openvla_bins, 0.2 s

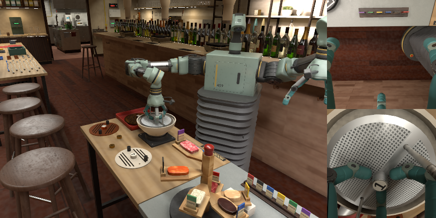R -39 60 1253, 0 93 37, -79 23 -57, 34, tips 0 -25 132, 22 12 132, -21 12 132. L 481 -11 756, 0 93 37, -89 -17 42, 142, tips 0 82 147, 71 -41 147, -71 -41 147. Base. Camera 1411, 0 -93 -37

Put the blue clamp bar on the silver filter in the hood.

128 116 123 128 128 128 88 128 121 131 136 133 133 120 133 132 128 128 128 128 128 128 255 128 128 128 128 128 128 128 128 128 128 128 128
